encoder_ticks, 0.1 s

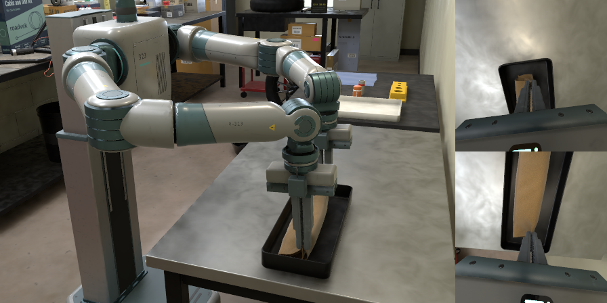R joints 88 50 -90 79 87 -85 -63, 704 -418 49, 7 0 -100, 100 3 7, 4. L joints 89 -13 -91 47 -94 87 -27, 696 -171 51, 7 0 -100, 100 3 7, 5. Torso joints 664. Base. Camera 884 -1241 584, -36 86 -37, 93 38 -2
3052,2619,1026,2943,3040,1082,1329,4,3059,1895,1012,2583,980,3034,1736,5,664,0,0,2048

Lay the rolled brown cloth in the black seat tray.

3053,2618,1027,2945,3039,1081,1332,0,3060,1901,1011,2593,980,3035,1741,5,664,0,0,2048
